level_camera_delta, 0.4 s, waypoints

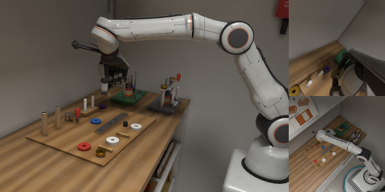R -125 322 977, 1 100 0, 10 0 100, 18, tips 24 39 155, 24 94 156, 9 62 91, -14 59 81, -31 59 73. Base. Camera 1276, 3 31 95, 100 -9 0

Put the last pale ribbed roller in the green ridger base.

R510480530500465500485t500505498i501494498m500502498r500502498l500500499 B500500500
